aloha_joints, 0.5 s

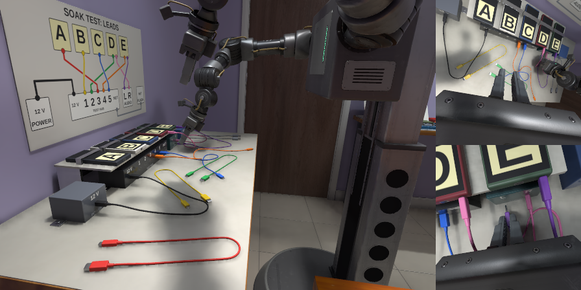R joints 88 9 -118 88 -55 -30 -12, 618 -87 39, 50 0 -87, -1 -100 0, 8. L joints 112 51 -93 129 -71 0 -6, 502 236 304, 39 -28 -87, 0 -95 31, 14. Torso joints 732. Base. Camera 314 873 321, 15 -95 -29, -99 -16 2
[1.957, 0.897, -1.622, 2.253, -1.242, -0.005, -0.103, 0.13, 1.533, 0.150, -2.062, 1.529, -0.967, -0.530, -0.209, 0.07, 0.732, 0.000, 0.000, 0.000]

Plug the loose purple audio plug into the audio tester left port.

[1.957, 0.897, -1.622, 2.252, -1.242, -0.005, -0.103, 0.13, 1.529, 0.145, -2.063, 1.470, -0.937, -0.505, -0.260, 0.00, 0.732, 0.000, 0.000, 0.000]
